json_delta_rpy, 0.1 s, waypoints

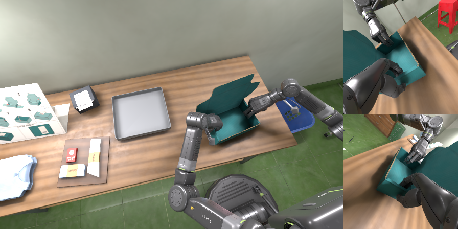R 482 -113 47, 4 9 -100, 7 99 9, 7, tips 15 42 123, 23 63 124, 6 65 124, -10 42 54, -22 42 51. L 480 120 42, 0 0 -100, -6 100 0, 18, tips 15 -32 122, 23 -65 125, 6 -65 124, -11 -42 56, -22 -41 52. Base. Camera 245 412 910, 41 -14 -90, -36 -93 -3

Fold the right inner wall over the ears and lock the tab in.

{"right": {"position": {"x": -1.3, "y": 1.1, "z": -5.9}, "rotation": {"roll": -0.9, "pitch": 1.8, "yaw": 0.1}, "grip": 0.09, "thumb": {"thumb_x": 0.1, "thumb_y": -0.2, "thumb_z": -0.2}, "index": {"index_x": 0.0, "index_y": 2.0, "index_z": 0.0}, "middle": {"middle_x": 0.0, "middle_y": 2.0, "middle_z": 0.0}, "ring": {"ring_x": -0.2, "ring_y": 0.3, "ring_z": -0.8}, "little": {"little_x": 0.7, "little_y": -0.5, "little_z": 0.7}}, "left": {"position": {"x": 0.5, "y": -0.1, "z": 5.1}, "rotation": {"roll": -1.1, "pitch": 0.2, "yaw": 0.4}, "grip": 0.25, "thumb": {"thumb_x": 2.0, "thumb_y": 3.0, "thumb_z": 0.0}, "index": {"index_x": 0.0, "index_y": -4.0, "index_z": 0.4}, "middle": {"middle_x": 0.0, "middle_y": -3.6, "middle_z": 1.4}, "ring": {"ring_x": 0.0, "ring_y": 3.0, "ring_z": 10.0}, "little": {"little_x": 0.9, "little_y": 1.3, "little_z": 4.8}}}
